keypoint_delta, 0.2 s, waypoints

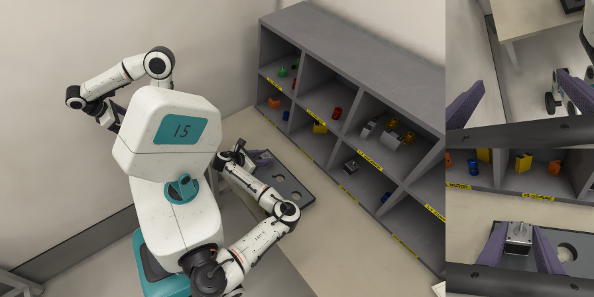R 141 962 713, 73 51 45, 52 0 -85, 42. L -378 787 742, 48 85 23, 43 0 -90, 128. Camera 1847, -4 78 62, 100 5 0

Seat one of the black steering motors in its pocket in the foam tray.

R500506500505500492495500509 L500500500
